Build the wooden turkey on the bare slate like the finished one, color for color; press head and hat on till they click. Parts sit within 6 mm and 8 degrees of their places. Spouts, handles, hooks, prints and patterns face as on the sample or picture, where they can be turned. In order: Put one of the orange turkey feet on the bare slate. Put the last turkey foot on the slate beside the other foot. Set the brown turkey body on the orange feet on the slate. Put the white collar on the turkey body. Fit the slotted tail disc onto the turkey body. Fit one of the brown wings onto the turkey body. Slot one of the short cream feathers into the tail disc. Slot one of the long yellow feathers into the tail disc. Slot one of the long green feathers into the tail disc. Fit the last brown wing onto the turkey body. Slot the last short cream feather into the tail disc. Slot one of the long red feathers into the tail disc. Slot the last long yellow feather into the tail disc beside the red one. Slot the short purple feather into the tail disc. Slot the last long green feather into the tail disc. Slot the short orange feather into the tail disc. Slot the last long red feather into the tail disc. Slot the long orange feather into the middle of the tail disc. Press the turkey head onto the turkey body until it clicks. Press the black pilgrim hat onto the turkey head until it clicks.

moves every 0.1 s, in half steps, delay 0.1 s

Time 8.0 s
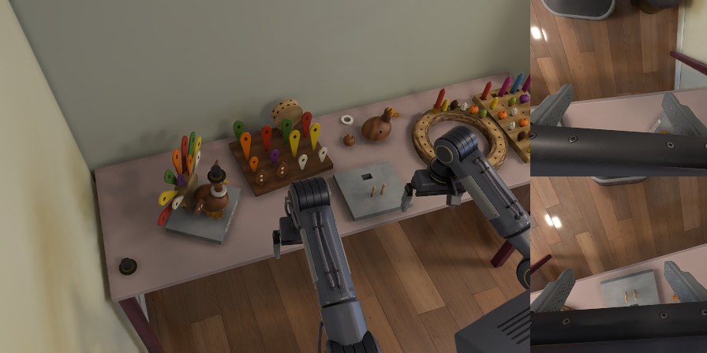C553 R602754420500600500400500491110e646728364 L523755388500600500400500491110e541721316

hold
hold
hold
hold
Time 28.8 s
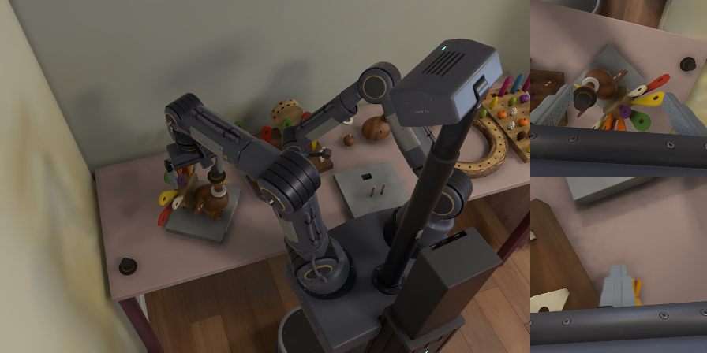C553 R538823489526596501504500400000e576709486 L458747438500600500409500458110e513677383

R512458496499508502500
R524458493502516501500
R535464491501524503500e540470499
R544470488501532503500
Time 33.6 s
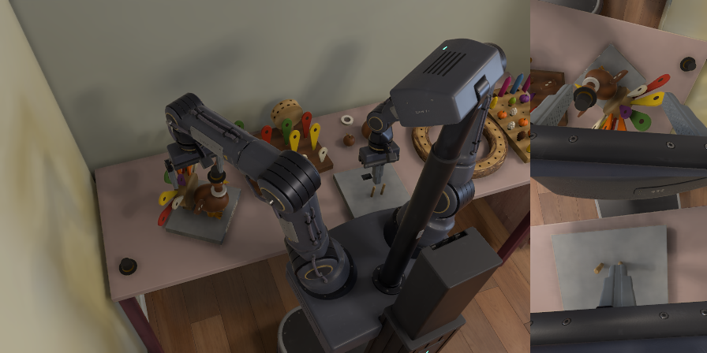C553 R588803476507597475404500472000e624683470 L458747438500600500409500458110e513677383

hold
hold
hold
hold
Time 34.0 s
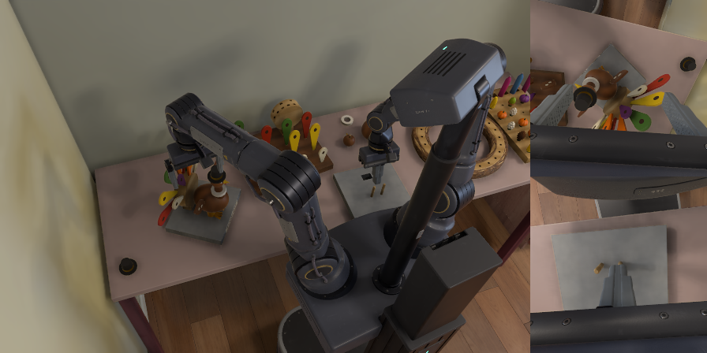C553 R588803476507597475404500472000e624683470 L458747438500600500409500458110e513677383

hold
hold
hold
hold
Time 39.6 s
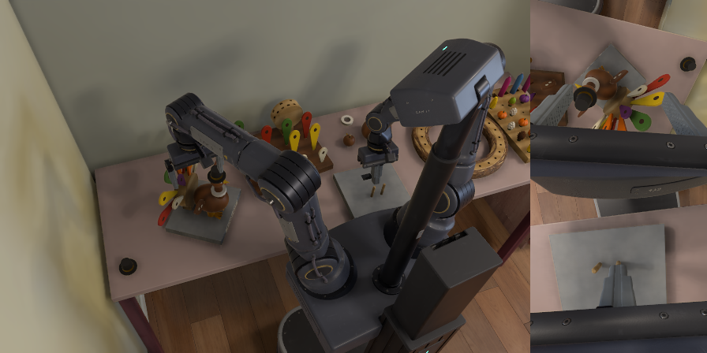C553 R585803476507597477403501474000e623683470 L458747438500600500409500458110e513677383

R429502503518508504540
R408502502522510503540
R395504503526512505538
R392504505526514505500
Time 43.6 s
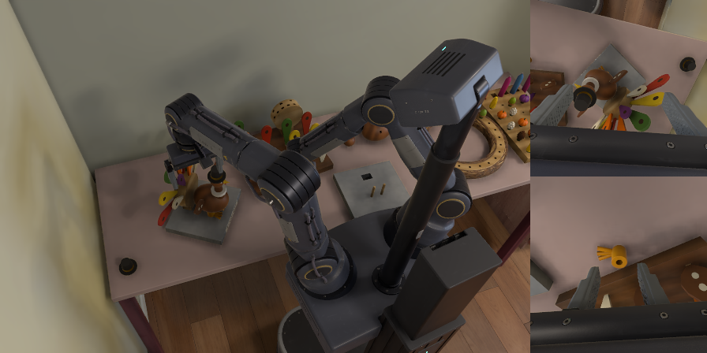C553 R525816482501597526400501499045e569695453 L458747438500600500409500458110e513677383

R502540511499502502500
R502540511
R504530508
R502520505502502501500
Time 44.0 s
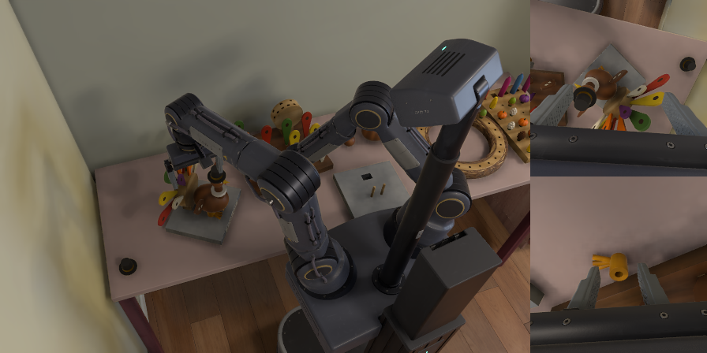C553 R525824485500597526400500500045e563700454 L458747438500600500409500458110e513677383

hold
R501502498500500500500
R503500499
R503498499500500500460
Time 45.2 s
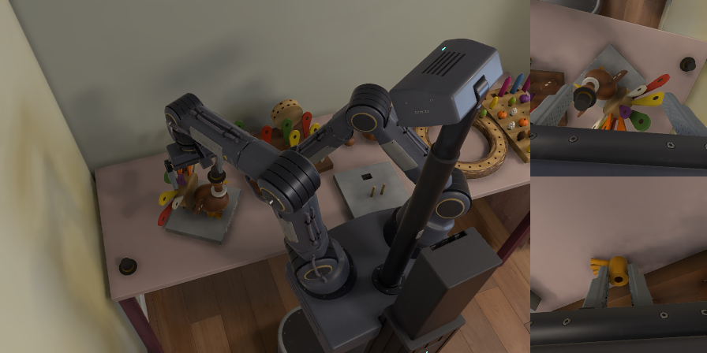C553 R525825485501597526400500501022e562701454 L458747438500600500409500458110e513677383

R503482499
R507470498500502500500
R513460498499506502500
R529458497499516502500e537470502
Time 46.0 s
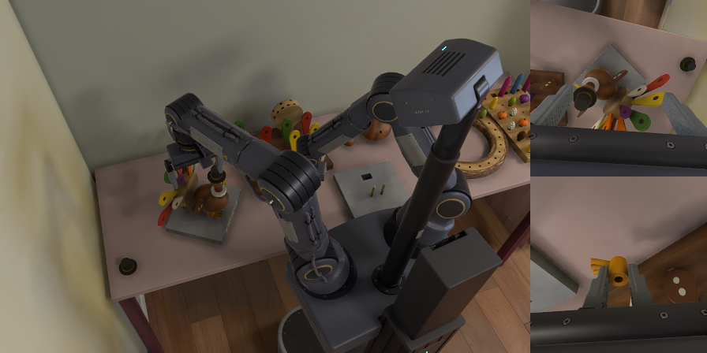C553 R537812483506597524403500526022e575691452 L458747438500600500409500458110e513677383

R562478492497536501500
R565478491498536499500
R567478492498538499500
R565478491498538499500
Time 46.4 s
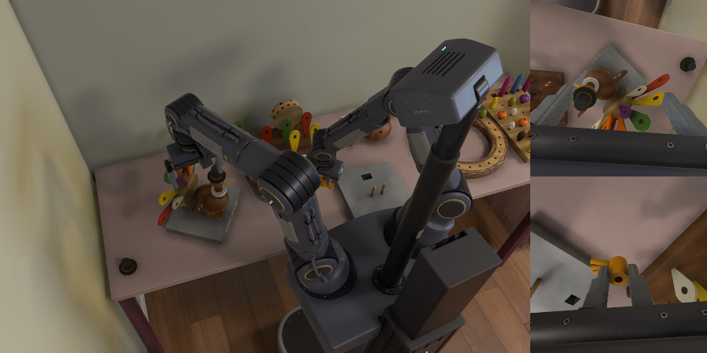C553 R551807482511597519414499552022e583685450 L458747438500600500409500458110e513677383

R565478491498536499500
R564478493501534498500
R565478491501536498500
R563478490501536498500
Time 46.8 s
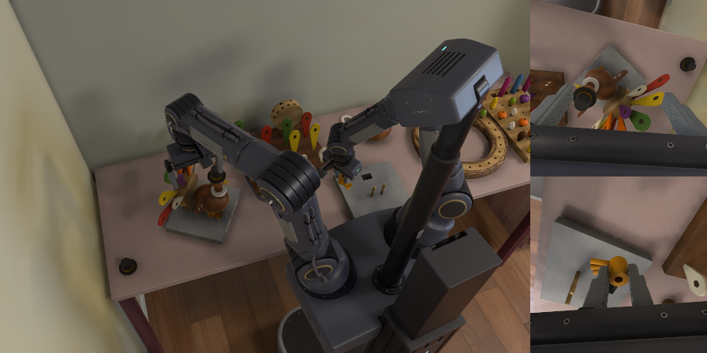C553 R565803480517597515432500573022e593681447 L458747438500600500409500458110e513677383

R565478491501536496500
R564478493501536496500
R564480493503536499500
R560486491503534499500
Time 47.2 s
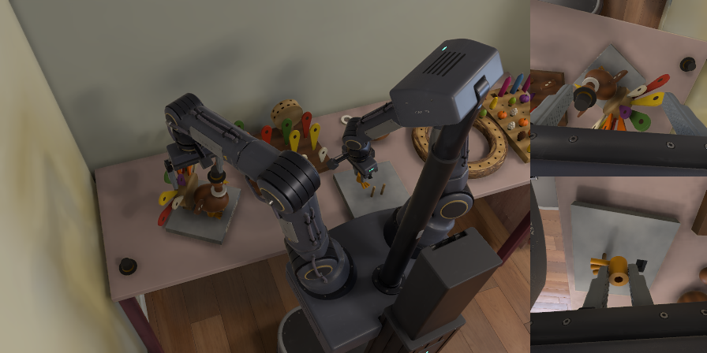C553 R579798478522597511455500589022e603678444 L458747438500600500409500458110e513677383

R554492491501530496500
R538504494501522496500
R525520496501514498500
R513528498
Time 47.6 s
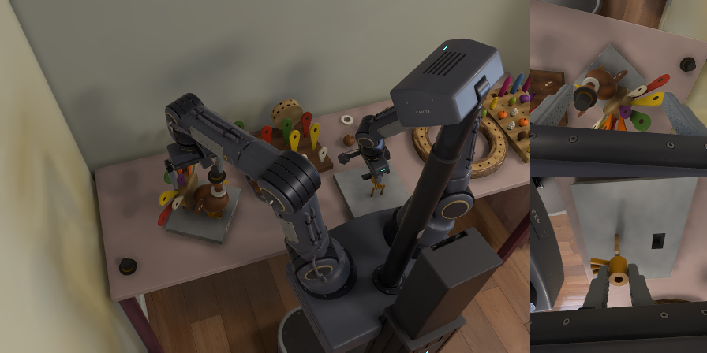C553 R587799477525597507472500596022e605677444 L458747438500600500409500458110e513677383

R504526499500502500500
R503518499
hold
hold
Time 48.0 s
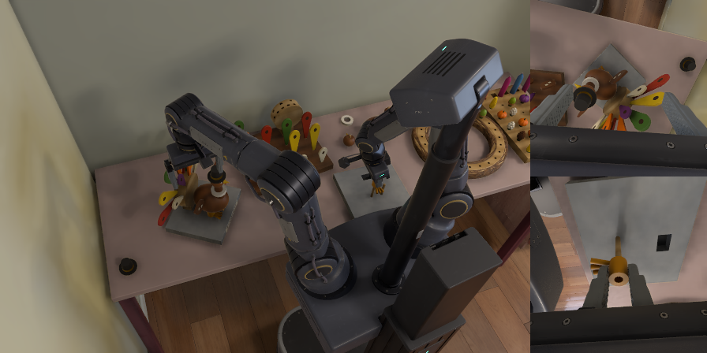C553 R588803477525596507472500596022e600678445 L458747438500600500409500458110e513677383

hold
hold
hold
hold
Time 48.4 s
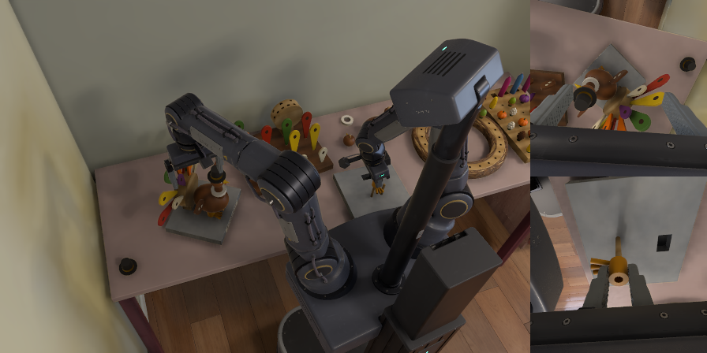C553 R588803477525597507472500596022e600678445 L458747438500600500409500458110e513677383

hold
hold
R503500499
R501504498
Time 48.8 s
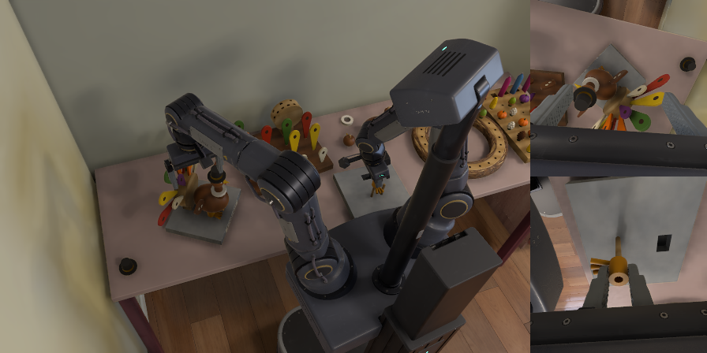C553 R588803477525597507472500596022e600678445 L458747438500600500409500458110e513677383

R498508499
R500510500
R502512501
R503512499
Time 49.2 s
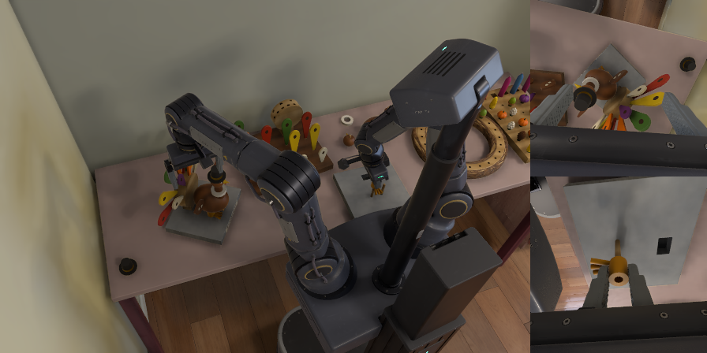C553 R587806477525596507472500596022e597679446 L458747438500600500409500458110e513677383

R501510498
R503510499
R503510499501500503500
R503510499
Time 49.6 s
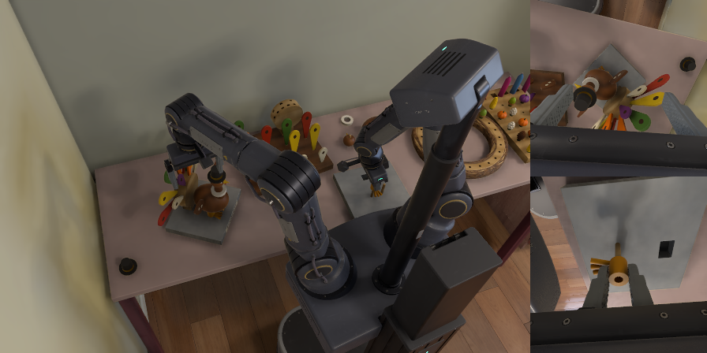C553 R587808477525597507472500596022e594680447 L458747438500600500409500458110e513677383

R503510499
R503510499
R500510500
R500510500
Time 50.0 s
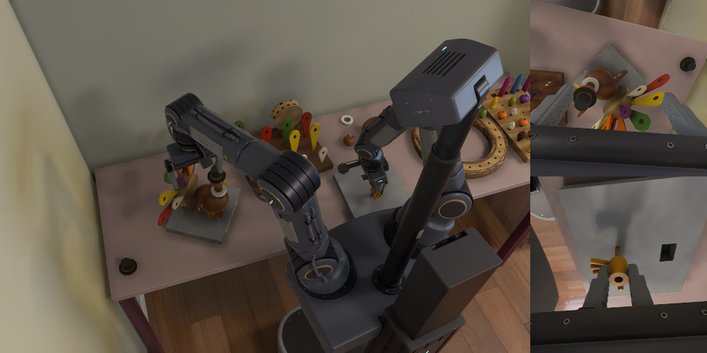C553 R587811477524597507472500596022e591682448 L458747438500600500409500458110e513677383

R503510499
R503510499500500500500
R503510499
R501510498
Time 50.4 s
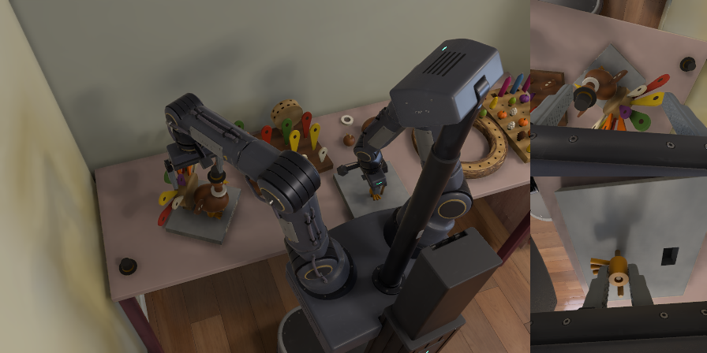C553 R587813477525597507472500596022e588683450 L458747438500600500409500458110e513677383

R501510498
R503510499
R503510499
R503510499
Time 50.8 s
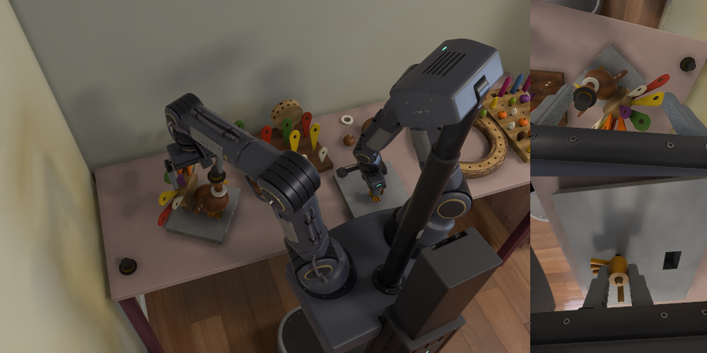C553 R587816477525597507472500596022e585685451 L458747438500600500409500458110e513677383

R502510501
R503510499
R501512498
R501512498
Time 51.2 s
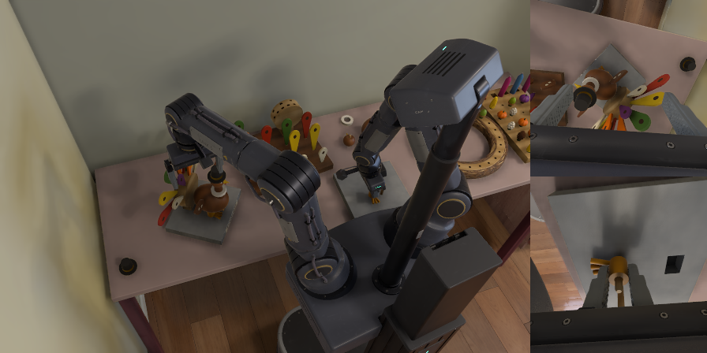C553 R587818477525597507472500596022e582687452 L458747438500600500409500458110e513677383

R503510499
R503508499
R503500499
hold
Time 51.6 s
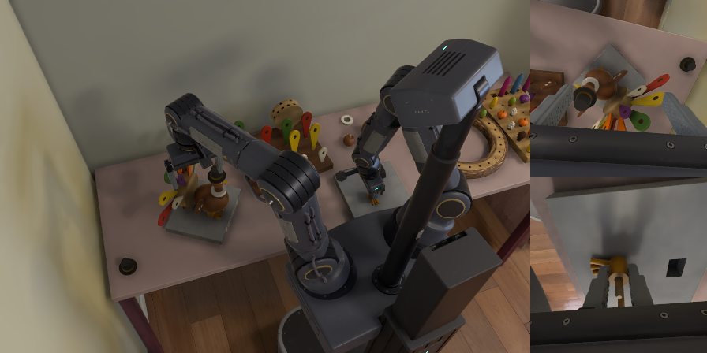C553 R587819477525597507472500596022e581687453 L458747438500600500409500458110e513677383

hold
hold
hold
hold
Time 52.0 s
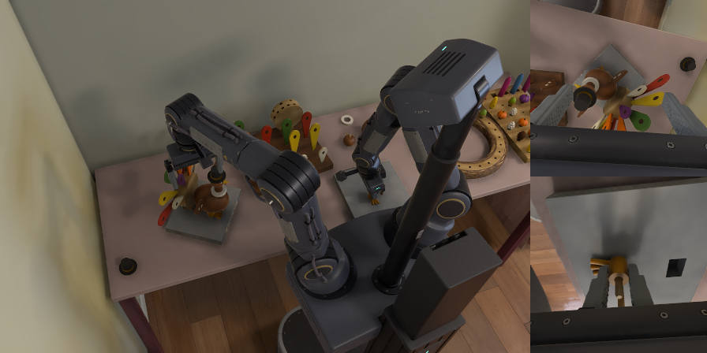C553 R587819477525597507472500596022e581687453 L458747438500600500409500458110e513677383

hold
hold
hold
hold
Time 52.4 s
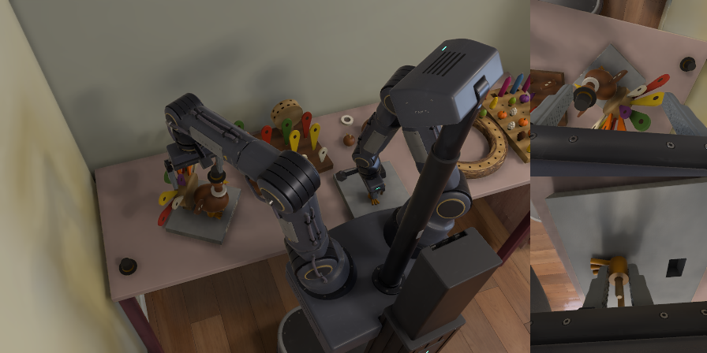C553 R587819477525597507472500596022e581687453 L458747438500600500409500458110e513677383

hold
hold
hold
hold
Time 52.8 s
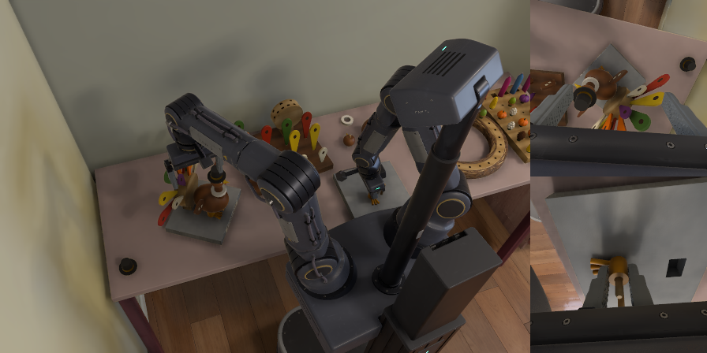C553 R587819477525597507472500596022e581687453 L458747438500600500409500458110e513677383

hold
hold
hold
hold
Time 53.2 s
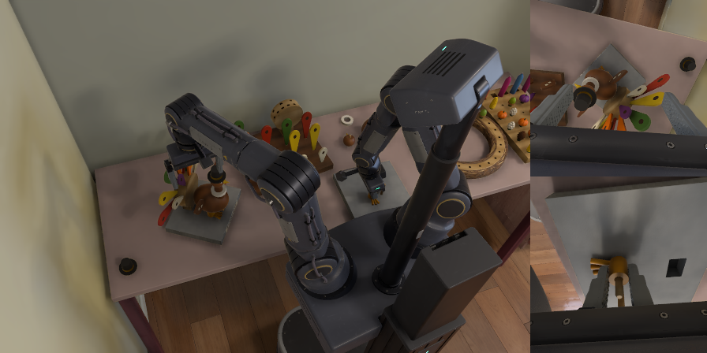C553 R587819477525597507472500596022e581687453 L458747438500600500409500458110e513677383

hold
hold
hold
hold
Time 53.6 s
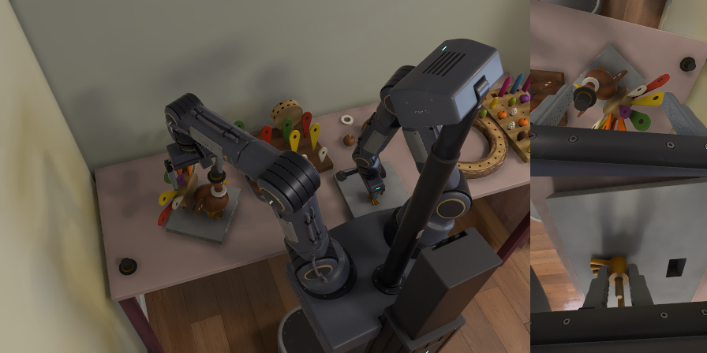C553 R587819477525597507472500596022e581687453 L458747438500600500409500458110e513677383

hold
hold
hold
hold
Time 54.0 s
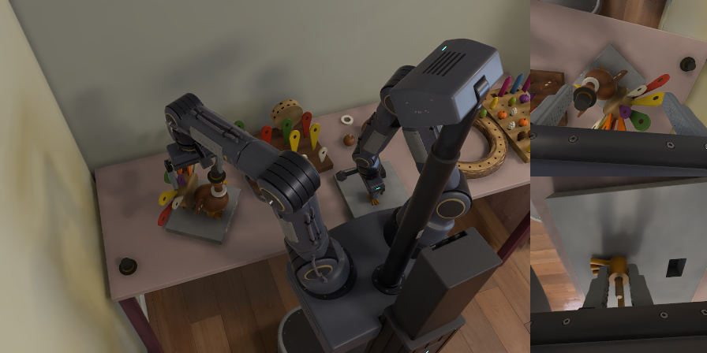C553 R587819477525597507472500596022e581687453 L458747438500600500409500458110e513677383

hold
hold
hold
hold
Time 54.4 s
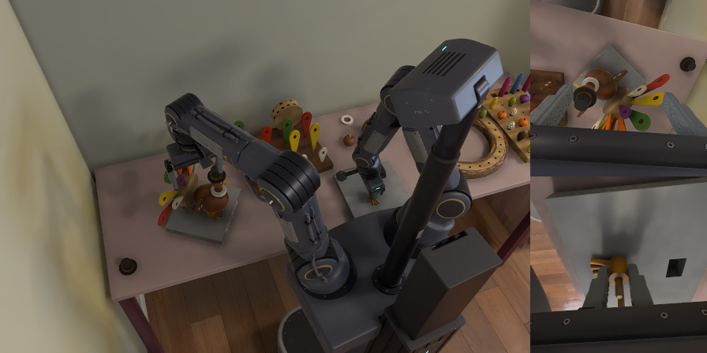C553 R587819477525597507472500596022e581687453 L458747438500600500409500458110e513677383

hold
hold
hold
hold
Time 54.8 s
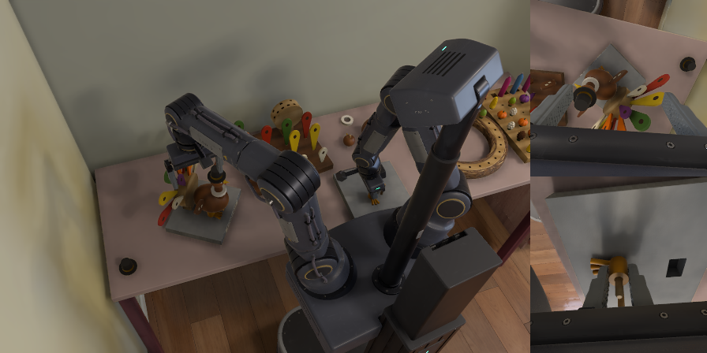C553 R587819477525597507472500596022e581687453 L458747438500600500409500458110e513677383

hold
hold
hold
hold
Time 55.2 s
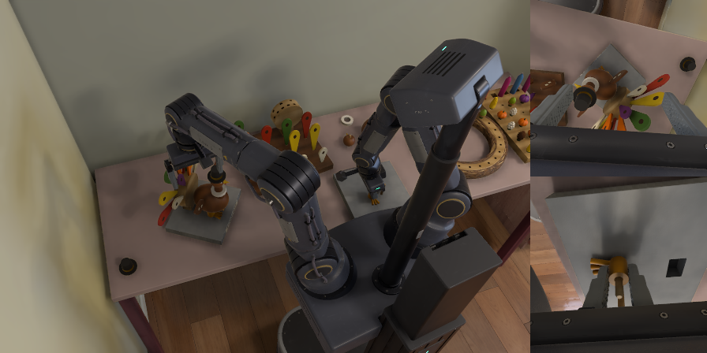C553 R587819477525597507472500596022e581687453 L458747438500600500409500458110e513677383

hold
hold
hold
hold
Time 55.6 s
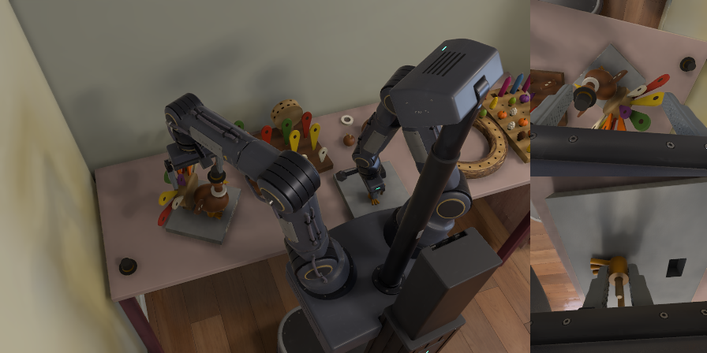C553 R587819477525597507472500596022e581687453 L458747438500600500409500458110e513677383

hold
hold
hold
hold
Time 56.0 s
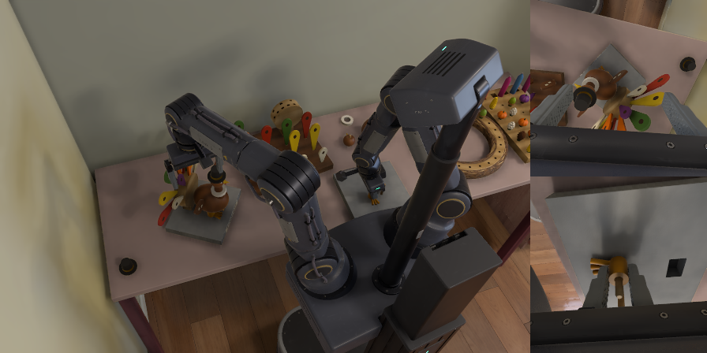C553 R587819477525597507472500596022e581687453 L458747438500600500409500458110e513677383

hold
R503500499500500500510
R503500499500500500509
hold
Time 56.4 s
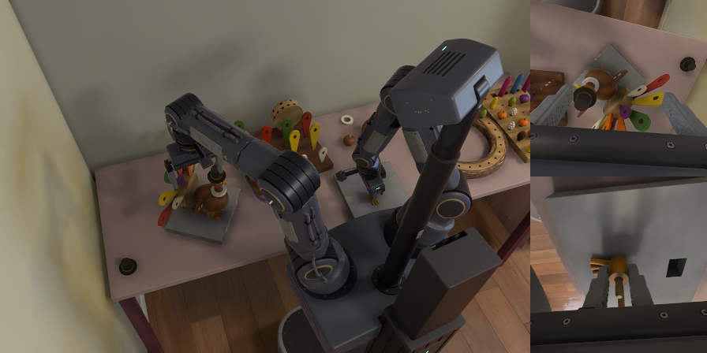C553 R587819477525597507472500596022e581687453 L458747438500600500409500458110e513677383

hold
hold
hold
R500494500
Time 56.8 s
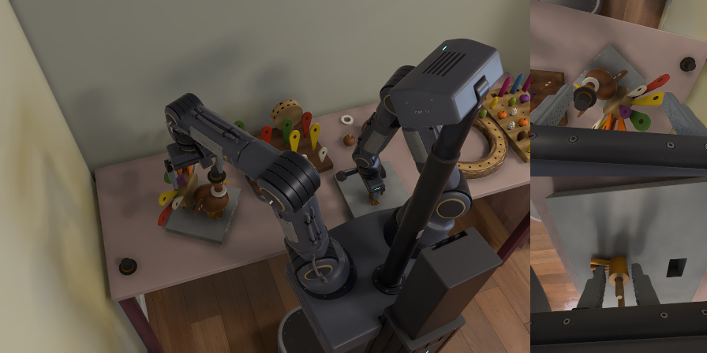C553 R587819477525597507472500596031e581687453 L458747438500600500409500458110e513677383

R498484499
R495468496
R489446494
R488428504500494500514
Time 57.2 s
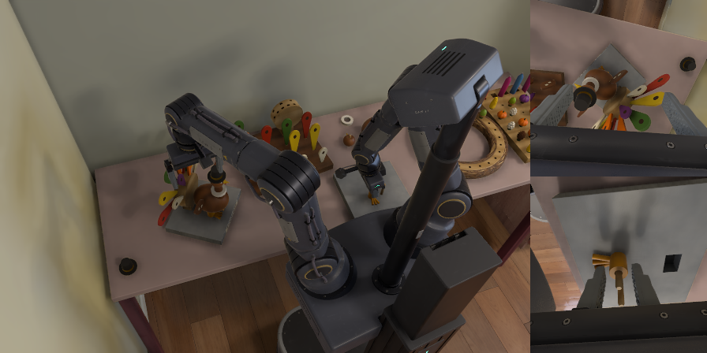C553 R586812476525597507472500596031e588683448 L458747438500600500409500458110e513677383

R497416522496484501500
R507412541493476502500
R517418555493470502500
R522426565491466501500
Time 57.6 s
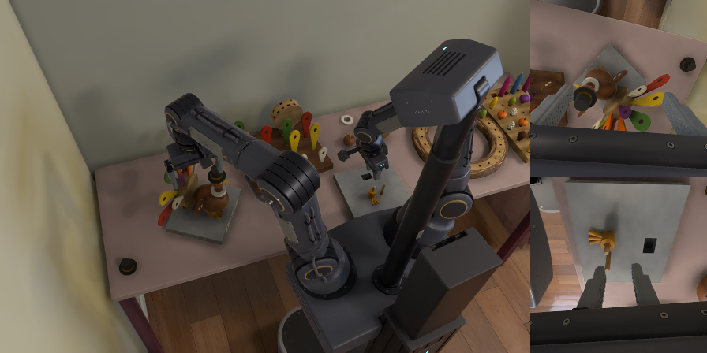C553 R586794484522597507457503590044e611677447 L458747438500600500409500458110e513677383

R525436568491464501500
R527446569493464502500
R529454574493464502500
R529466576492464504500
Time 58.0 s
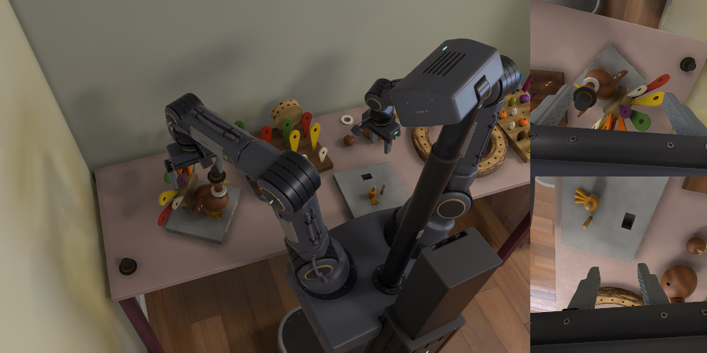C553 R592782500518598506434508575045e624677451 L458747438500600500409500458110e513677383

R529474580492464504500
R530482583493464502500
R532490585495462502500
R531496587495462502500
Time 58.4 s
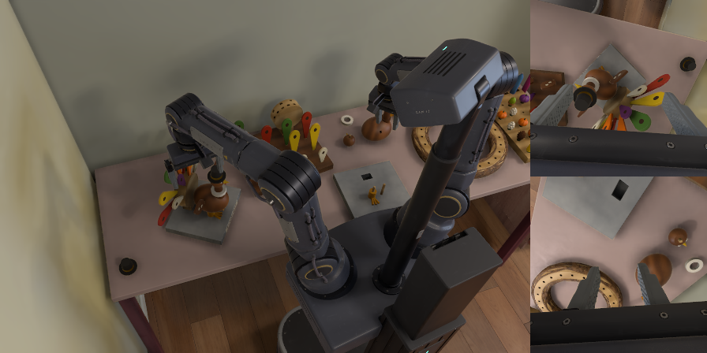C553 R598778518514599505416509553045e623678457 L458747438500600500409500458110e513677383

R533498588495464502500
R532502585496464505500
R532506583496462505500
R531514581494464504500
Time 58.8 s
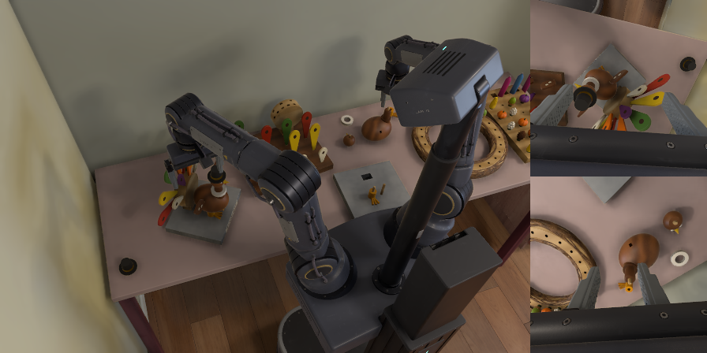C553 R605778538510599504404508527045e619683469 L458747438500600500409500458110e513677383

R528522578496464505500
R527532575497462503500
R526540571497462503500
R526548566498464506500
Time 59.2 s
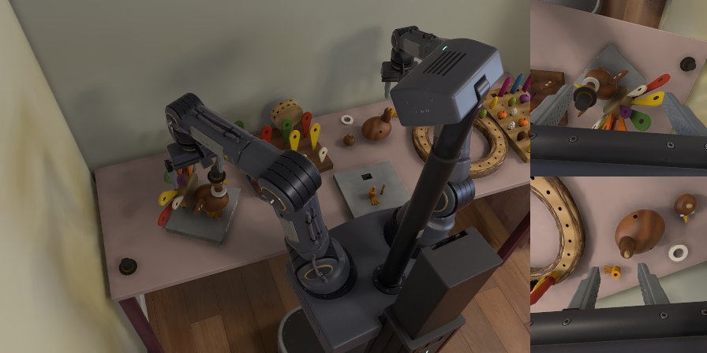C553 R611785555506600502400506499045e617691484 L458747438500600500409500458110e513677383

R524558564498464506500
R521566560499464504500
R520568558499464504500
R518566551499468504500
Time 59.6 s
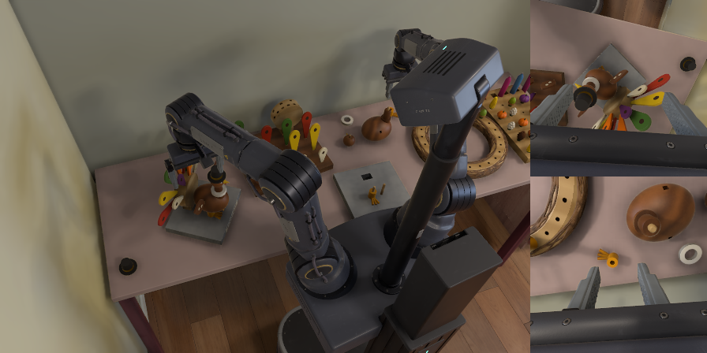C553 R616800569502600500404502472045e619705499 L458747438500600500409500458110e513677383

R515560537499476504500
R508548520501486503500
R504536508502494501500
R500520500
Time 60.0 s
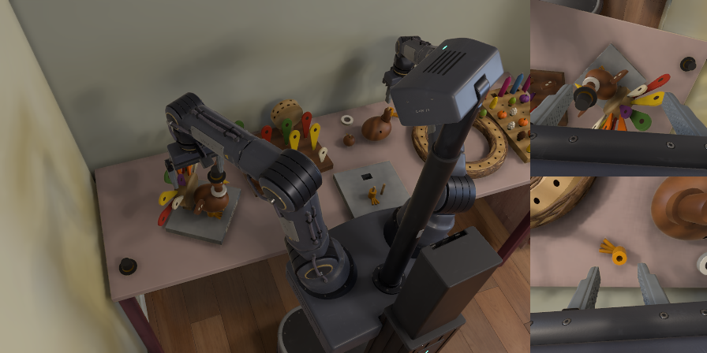C553 R618811574500600500408500460045e621714506 L458747438500600500409500458110e513677383

hold
R501500498
hold
hold
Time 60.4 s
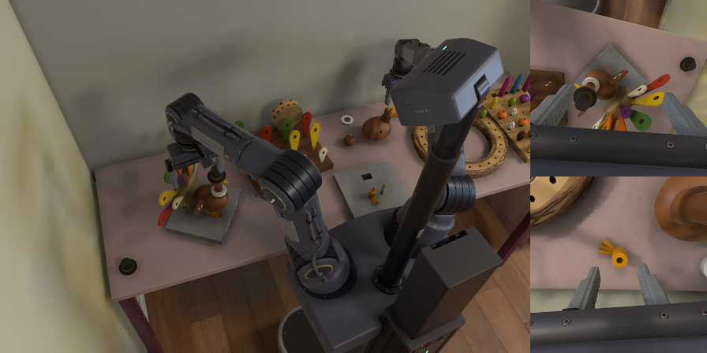C553 R618812574500600500408500460045e621714506 L458747438500600500409500458110e513677383

hold
hold
R499498497
hold
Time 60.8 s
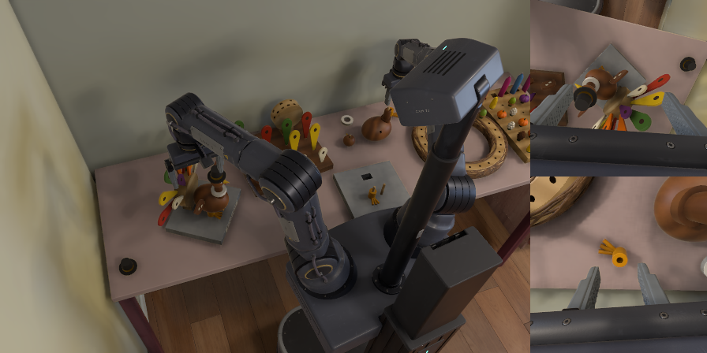C553 R618812574500600500408500460045e621714506 L458747438500600500409500458110e513677383

hold
hold
hold
hold
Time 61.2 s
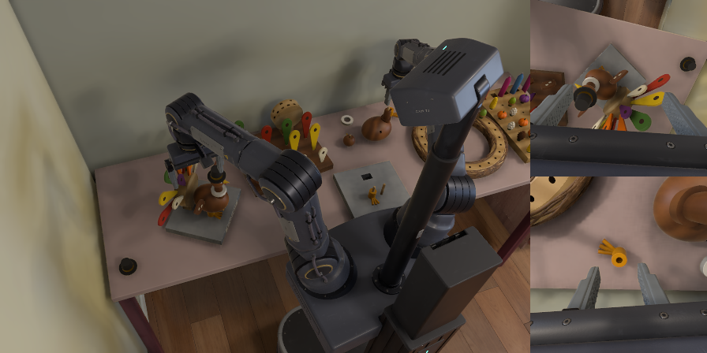C553 R618812574500600500408500460045e621714506 L458747438500600500409500458110e513677383

hold
hold
hold
hold
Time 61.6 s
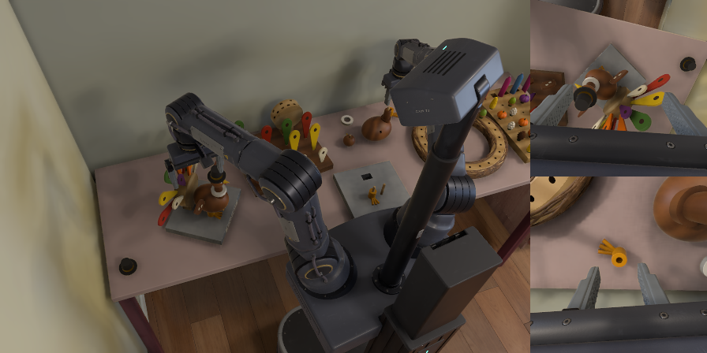C553 R618812574500600500408500460045e621714506 L458747438500600500409500458110e513677383

hold
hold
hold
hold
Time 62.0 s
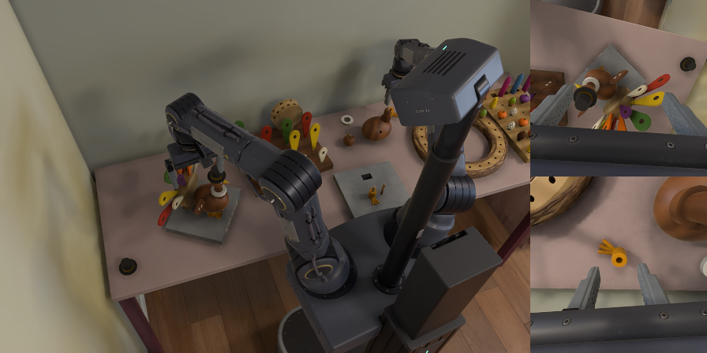C553 R618812574500600500408500460045e621714506 L458747438500600500409500458110e513677383

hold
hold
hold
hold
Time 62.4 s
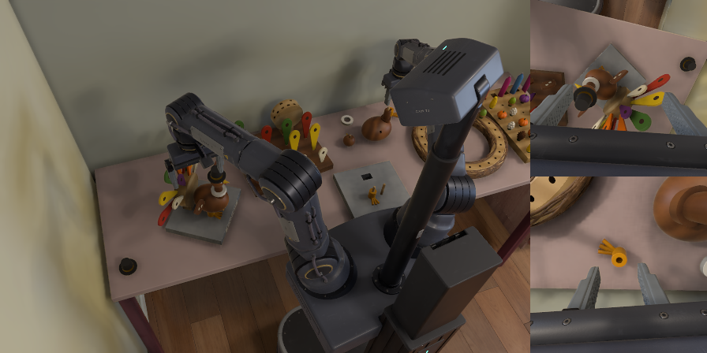C553 R618812574500600500408500460045e621714506 L458747438500600500409500458110e513677383

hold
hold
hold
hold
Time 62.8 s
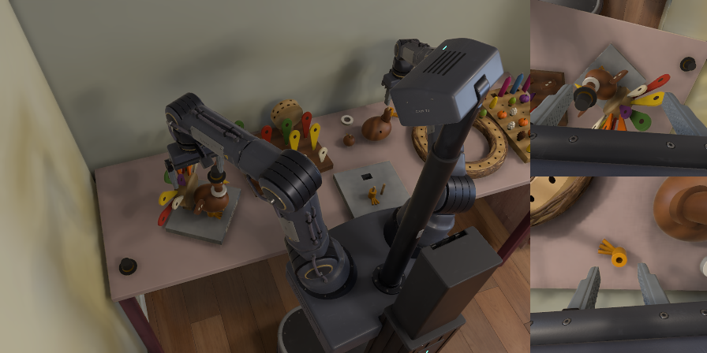C553 R618812574500600500408500460045e621714506 L458747438500600500409500458110e513677383

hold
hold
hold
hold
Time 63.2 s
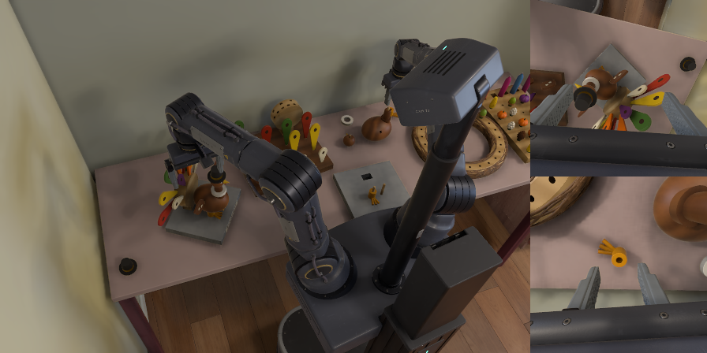C553 R618812574500600500408500460045e621714506 L458747438500600500409500458110e513677383

R501506498
R499516497
R499530497
R501538498
